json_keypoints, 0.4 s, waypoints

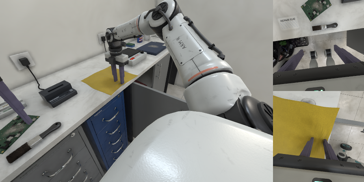R 536 -515 813, 0 0 -100, -100 0 0, 41. L 440 -6 974, 0 0 -100, 0 -100 0, 128. Camera 117 -72 1198, 43 -66 -61, -84 -55 0
{"right": {"points": [536.6, -514.7, 933.4, 566.9, -514.5, 813.3, 505.7, -514.8, 813.5]}, "left": {"points": [440.0, -5.9, 1093.9, 440.3, -80.1, 974.0, 440.0, 67.9, 973.8]}}

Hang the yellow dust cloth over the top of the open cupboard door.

{"right": {"points": [538.3, -514.9, 929.4, 559.4, -515.1, 809.5, 517.8, -515.0, 809.4]}, "left": {"points": [440.7, -6.6, 1093.7, 440.9, -80.6, 973.7, 440.6, 67.4, 973.7]}}
